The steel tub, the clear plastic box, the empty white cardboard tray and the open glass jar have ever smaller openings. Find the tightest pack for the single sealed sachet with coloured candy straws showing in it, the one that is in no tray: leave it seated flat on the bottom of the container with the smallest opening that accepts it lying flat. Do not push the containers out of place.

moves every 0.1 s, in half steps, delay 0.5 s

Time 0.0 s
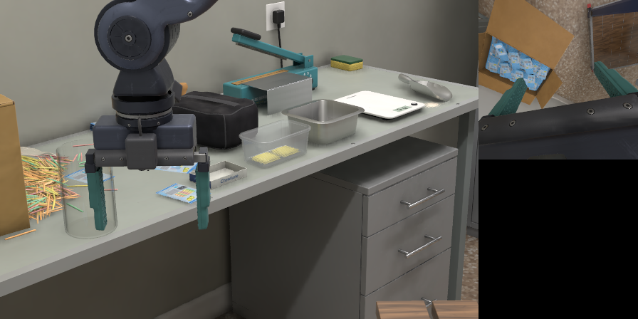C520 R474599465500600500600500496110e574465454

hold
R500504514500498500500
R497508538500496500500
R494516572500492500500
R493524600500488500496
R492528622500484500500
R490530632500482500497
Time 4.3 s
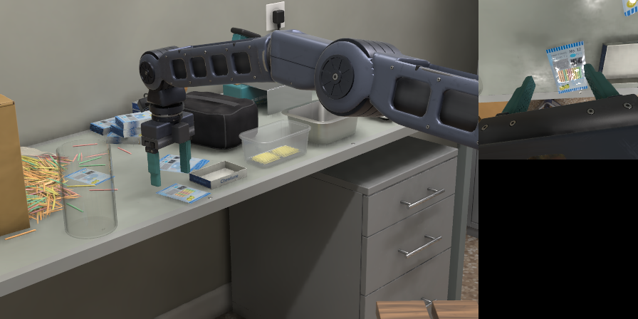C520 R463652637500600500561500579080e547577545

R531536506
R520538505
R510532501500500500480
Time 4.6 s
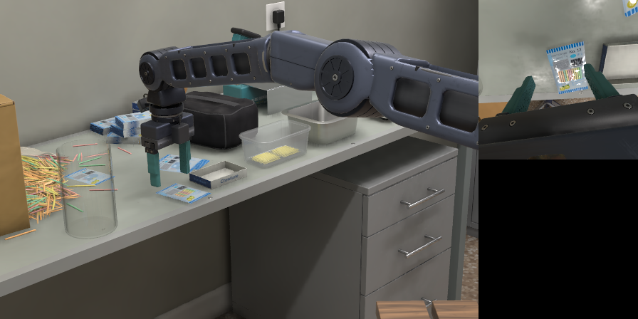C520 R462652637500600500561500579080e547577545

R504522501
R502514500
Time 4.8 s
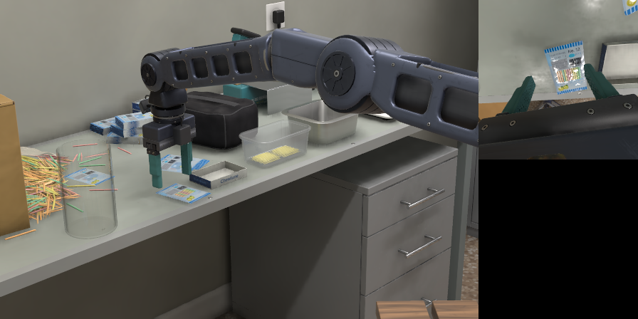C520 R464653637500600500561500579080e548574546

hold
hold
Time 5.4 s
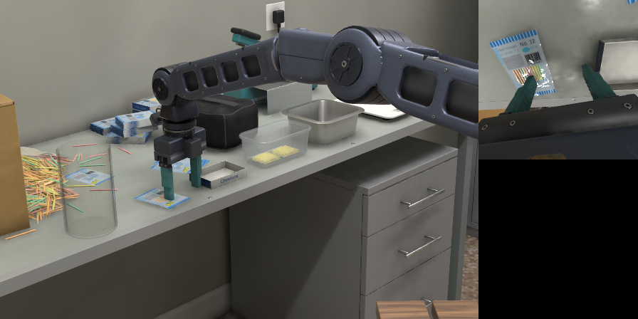C520 R468661638500600500561500579064e550573548

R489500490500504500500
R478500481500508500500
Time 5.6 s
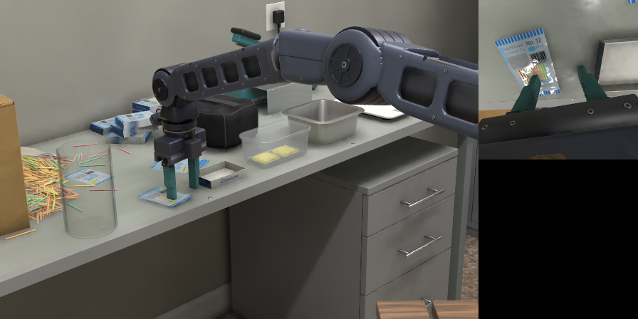C520 R468661638500600500561500579060e550573548

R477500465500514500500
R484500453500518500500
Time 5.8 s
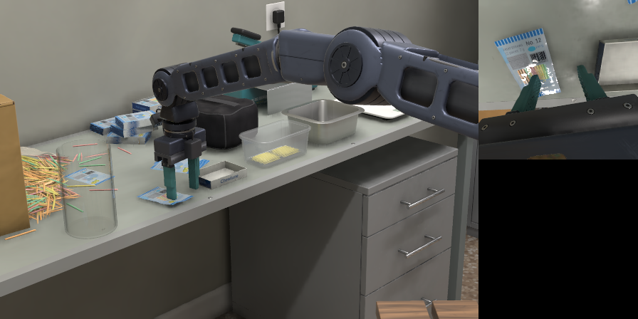C520 R468661638500600500561500579060e550573548

R501500448500518500500
R517500446500516500500
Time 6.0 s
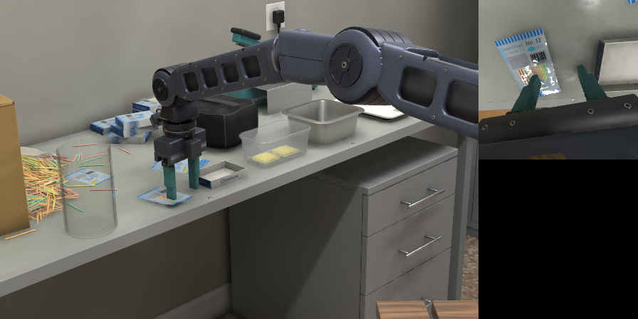C520 R468661638500600500561500579060e550573548

R529500451500512500500
R530500460500510500500
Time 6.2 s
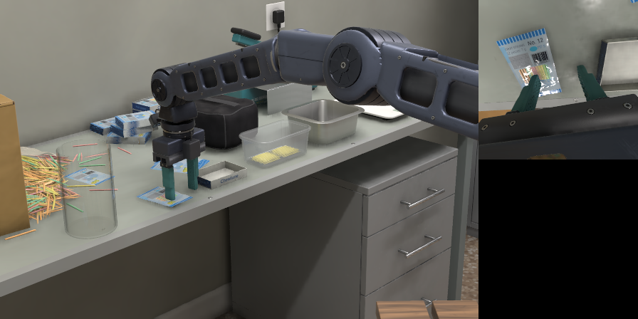C520 R467661637500600500563500578060e550573547

R522500475
hold
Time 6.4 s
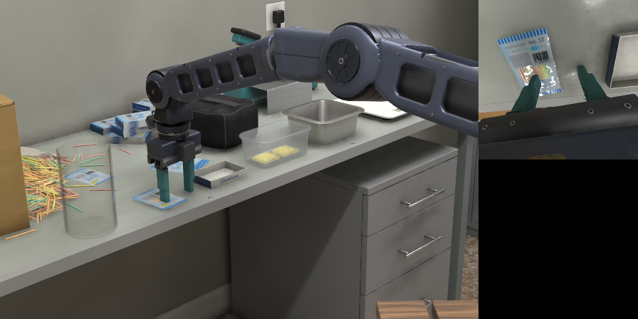C520 R465661634500600500566500575060e549569546

hold
R500500498
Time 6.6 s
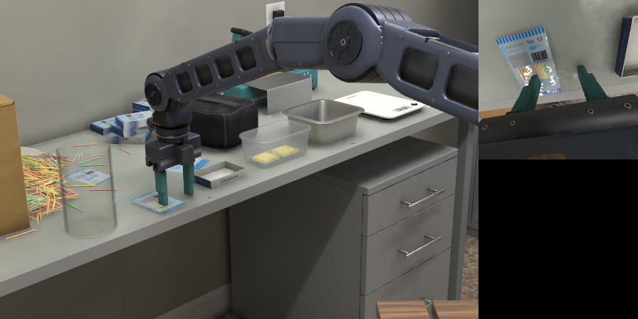C520 R466661629500600500570500571060e550561545

hold
hold
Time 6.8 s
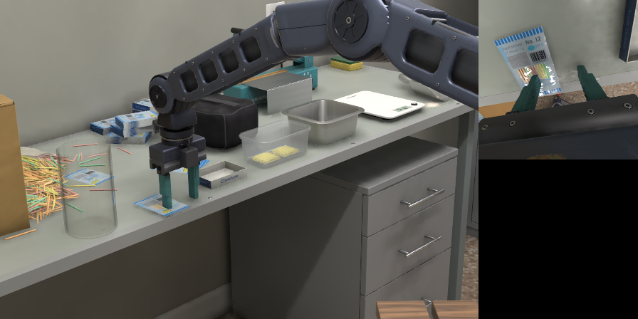C520 R469661625500600500572500569060e551554544

R505500495
R510500489
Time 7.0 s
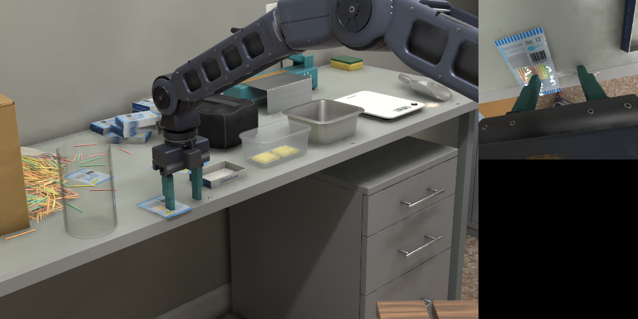C520 R470661624500600500573500568060e552551544

R514500484
R516500484
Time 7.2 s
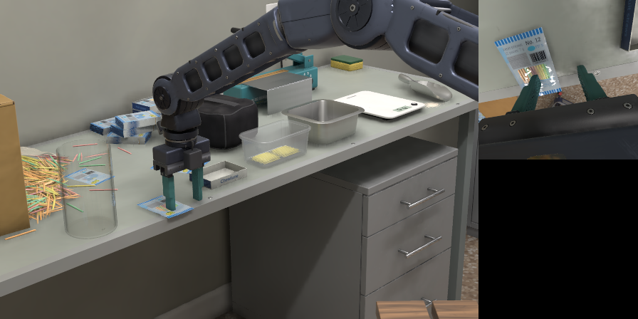C520 R470661624500600500573500568060e552551544

R512500487
hold
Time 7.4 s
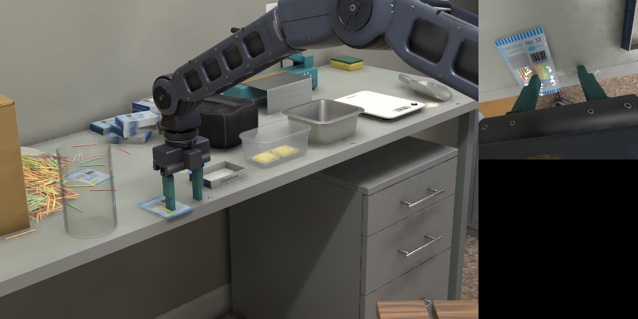C520 R470661624500600500573500568060e552551544

hold
hold
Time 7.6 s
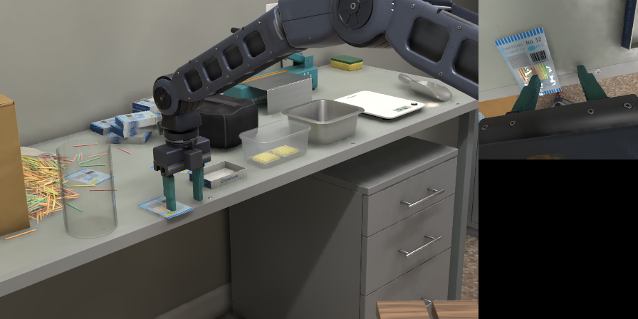C520 R471661623500600500573500568060e553549544

R500482500502498500500
R500468500506494499495
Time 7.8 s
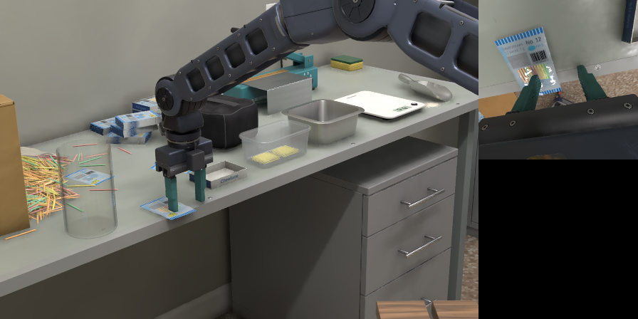C520 R472661621500600500573500568060e553547544

R500456498520478499500
R501460496533462498485
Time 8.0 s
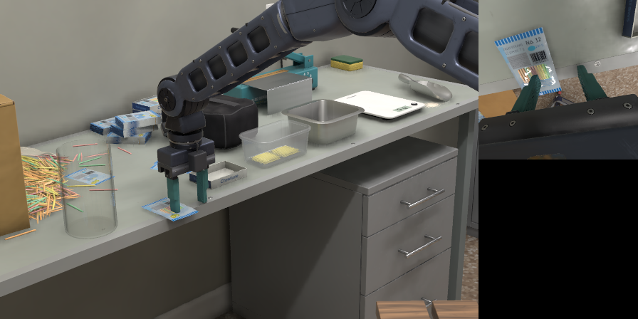C520 R473661621500600500573500568060e554546543

R501464490545450498500
R502470486549446498492
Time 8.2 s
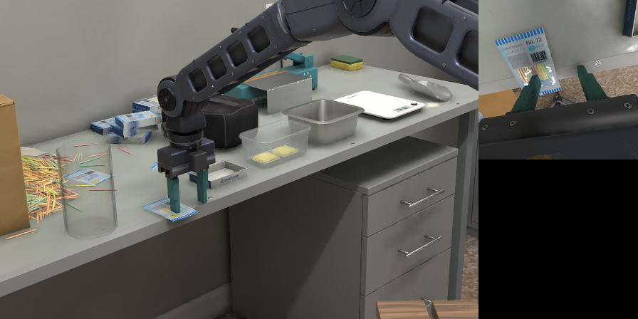C520 R473661621500600500573500568060e554546543

R502474482551444499500
R501480478551444499492
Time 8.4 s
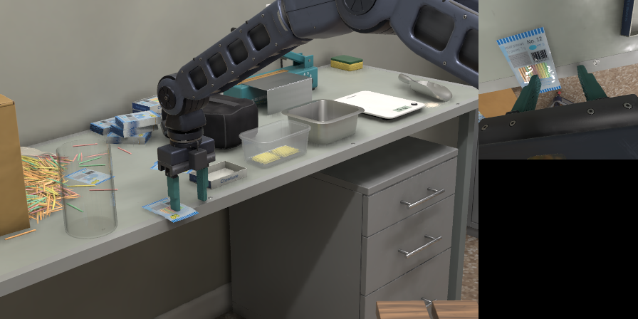C520 R473659621500600501572499569060e554544543

R501486478551444499500
R501492476549444498497
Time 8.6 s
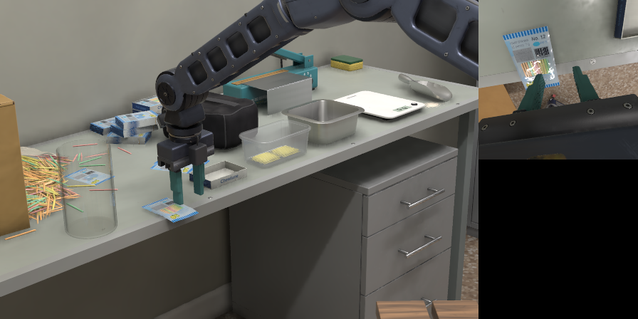C520 R473655620500600509566493575045e554538540

R503494478542452500500e437466397
R503498480536460499500e426486393
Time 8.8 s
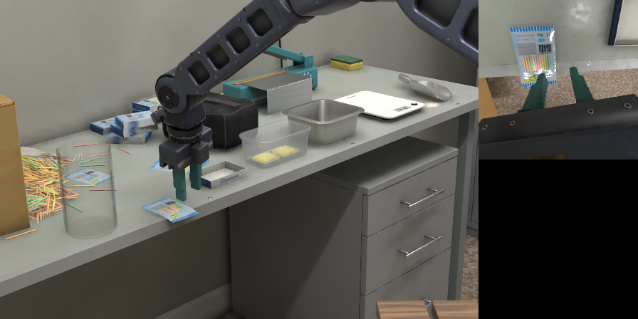C520 R473653620498597523554482582037e553530535

R502500484530466500500e411508381
R500502484528468500500e393532364
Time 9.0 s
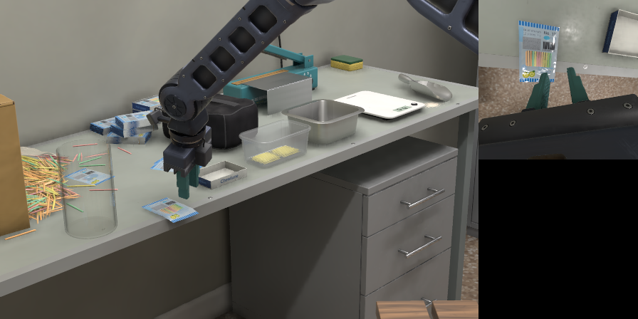C520 R473651618494593536540469586029e551523528

R502500486528468500500
R500500486528470500500e387576354
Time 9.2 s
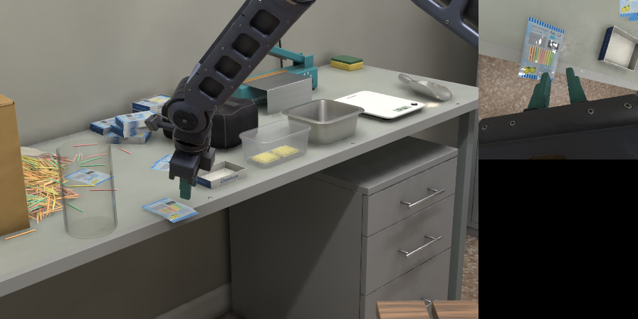C520 R473650616487587547526457586026e547518520

R500498486530468500500e397586365
R500504486534464499500e402610372
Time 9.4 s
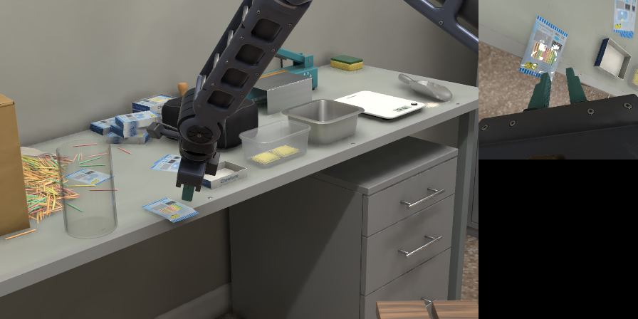C520 R473650615481581555515447584026e542516512

R502510484542456500500e402642372
R500518484549448498500
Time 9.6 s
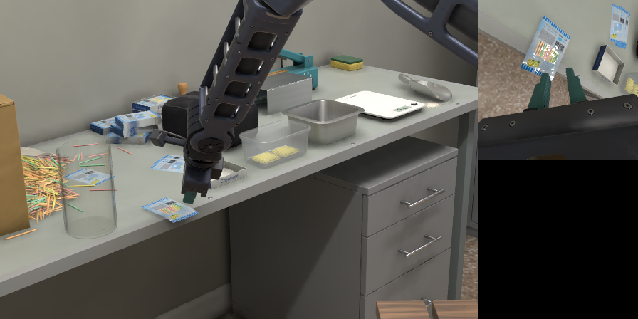C520 R473651613475577559507441580026e533517502

R500522484553446499500
R500528488546452500500
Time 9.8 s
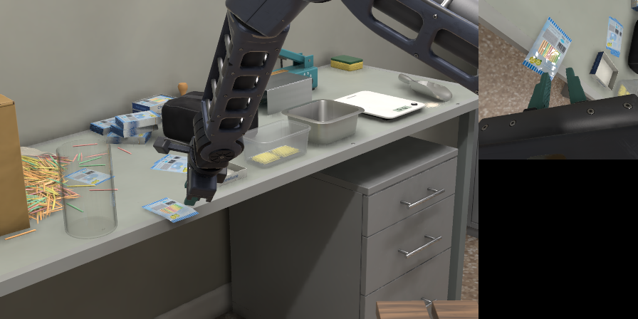C520 R474651612470572562499435576026e524523490

R501534492536462501500
R502530498524474501500
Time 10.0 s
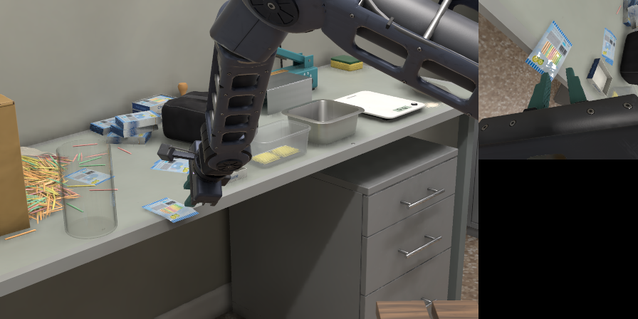C520 R474651611464567565492428569026e516530480

hold
hold
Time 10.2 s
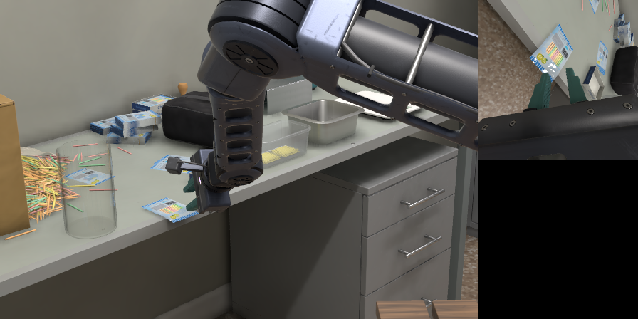C520 R474653609455559567483420558026e508543470

hold
hold
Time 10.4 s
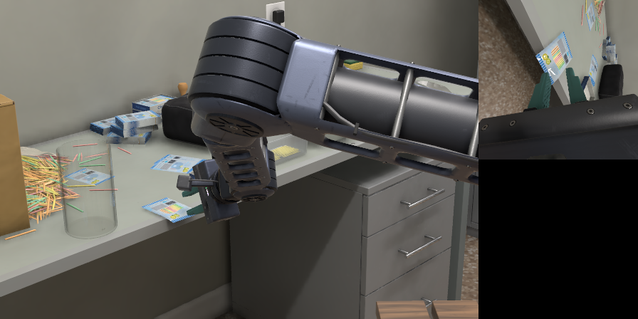C520 R473654608445549567475413543026e502558463

hold
hold
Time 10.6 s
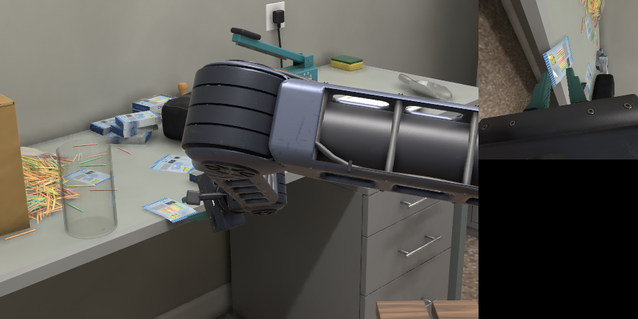C520 R473657607439544566471410533026e500567461

R496508503
R489512509
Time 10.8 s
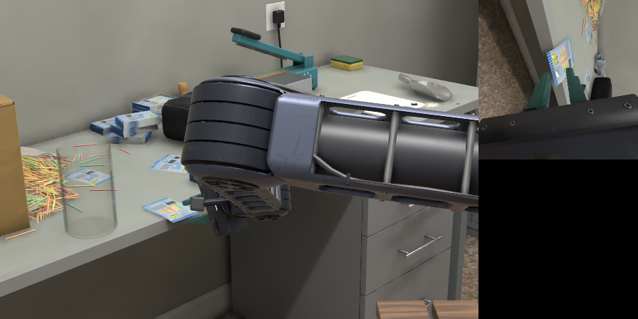C520 R474658608437542565471409530026e500570461

R482516516
R479512519
R481508520
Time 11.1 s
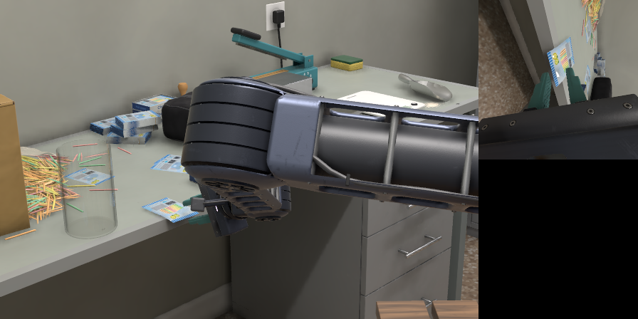C520 R474658608437542565471409530026e500570462

R484504516
R488500511
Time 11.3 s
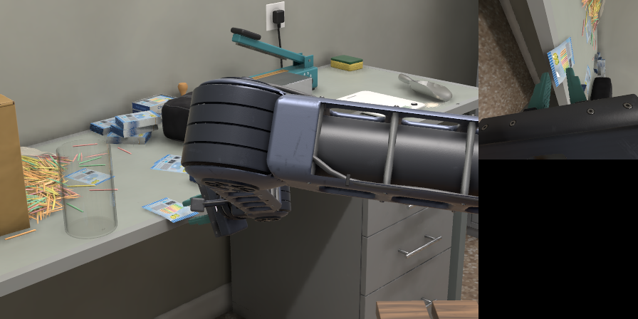C520 R473659608437542565471409530026e500570462

hold
hold
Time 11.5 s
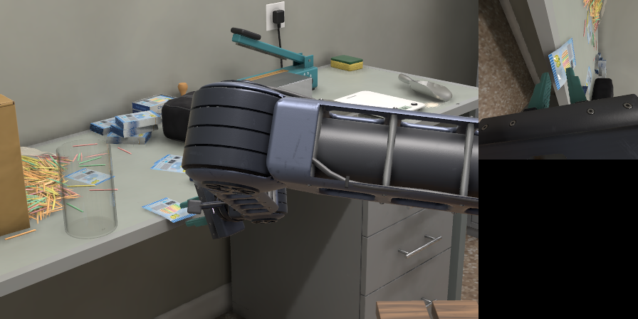C520 R472660609437542565471409530026e500571463

R500500500500500500497
hold
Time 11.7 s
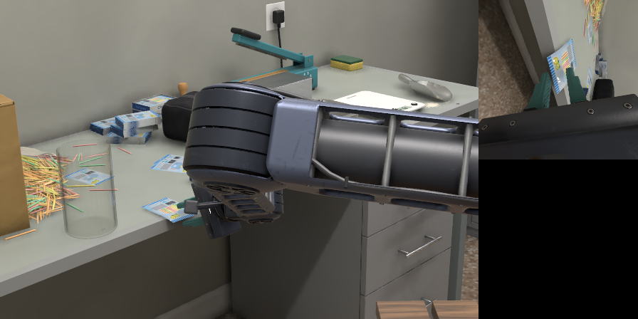C520 R470661611437542565471409530026e500572464

hold
hold
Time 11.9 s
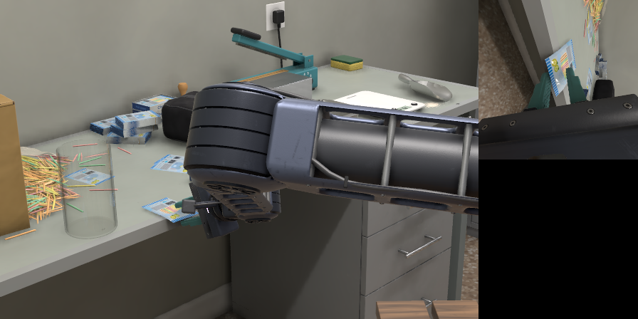C520 R469661612437542565471409530026e500573465

R500500500500500500497
hold
R500500500500500500497
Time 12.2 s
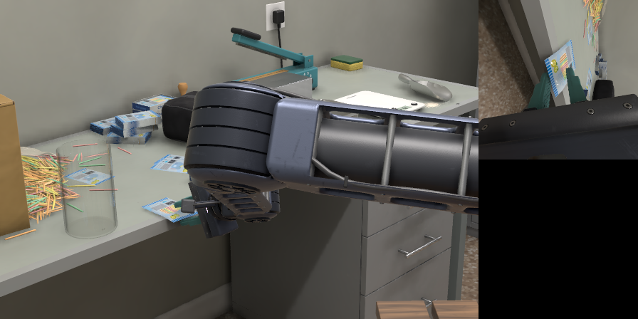C520 R469661612437542565471409530026e501573466

hold
R500500500500500500497
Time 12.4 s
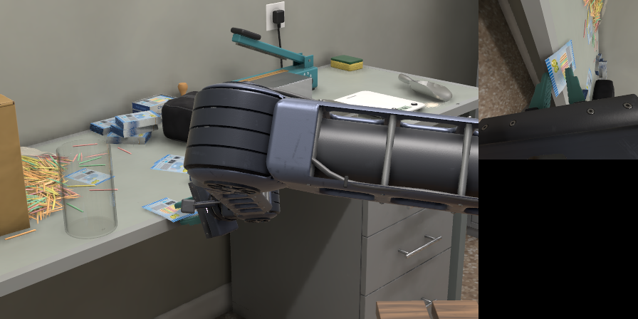C520 R469661612437542565471409530023e501573466

hold
R500498500500500500497
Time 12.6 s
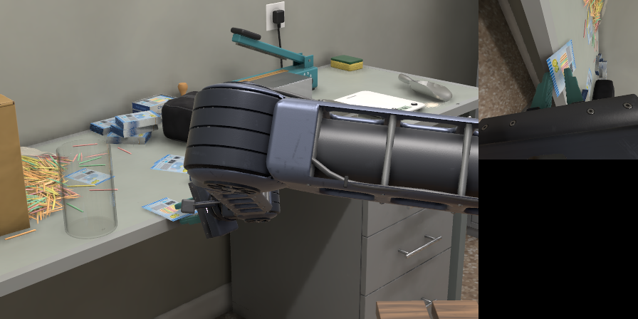C520 R469661612437542565471409530020e500573465

hold
R500498500500500500497
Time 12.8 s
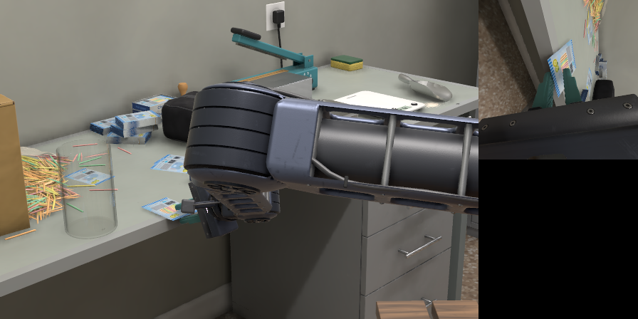C520 R469661612437542565471409530017e500573466

R500500500
R500500500500500500497
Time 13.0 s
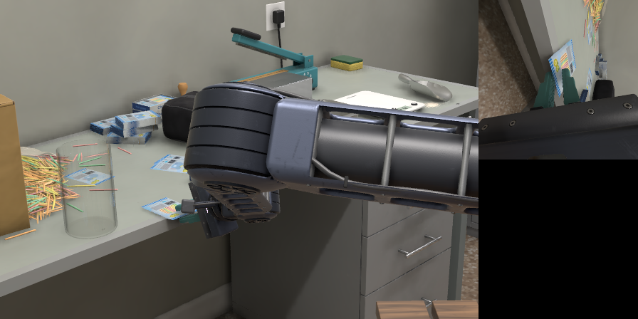C520 R469661612437542565471409530014e500573466

hold
hold
